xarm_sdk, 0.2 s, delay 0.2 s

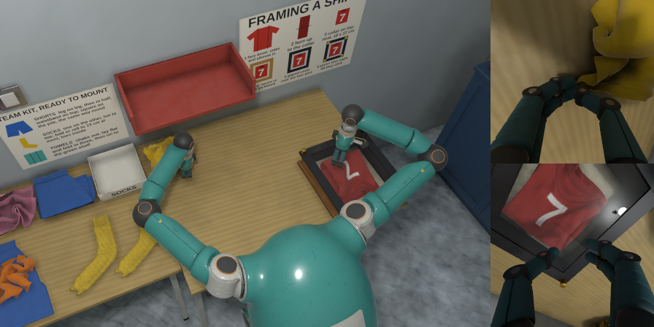R 385 -345 160, -1 1 -100, -69 72 1, 39, tips 0 -29 145, 12 27 146, -12 27 147. L 651 181 22, 16 0 -99, 95 -26 15, 0, tips 0 0 141, 12 -4 144, -12 -3 144. Base. Camera -378 395 1491, 53 -25 -81, -41 -91 1
right.set_servo_cartesian([385.1, -345.3, 160.3, 179.3, 0.2, -136.2])
right.set_gripper_position(262)
right.move_thumb(0.0, -28.7, 145.4)
right.move_index(11.5, 27.2, 146.5)
right.move_middle(-11.5, 27.4, 146.8)
left.set_servo_cartesian([650.6, 181.0, 22.0, 171.1, -2.3, 75.1])
left.set_gripper_position(0)
left.move_thumb(0.0, -0.3, 141.2)
left.move_index(11.5, -3.7, 144.1)
left.move_middle(-11.5, -2.9, 144.2)
base.move(0.0, 0.0, 0.0)

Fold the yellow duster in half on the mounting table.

right.set_gripper_position(264)
right.move_thumb(0.0, -28.8, 145.4)
right.move_index(11.5, 26.6, 146.4)
right.move_middle(-11.5, 27.6, 146.8)
left.set_servo_cartesian([633.4, 178.3, 23.8, 171.1, -3.0, 72.9])
left.move_thumb(0.0, -15.1, 132.1)
left.move_index(11.5, 9.8, 137.3)
left.move_middle(-11.5, 10.8, 137.2)
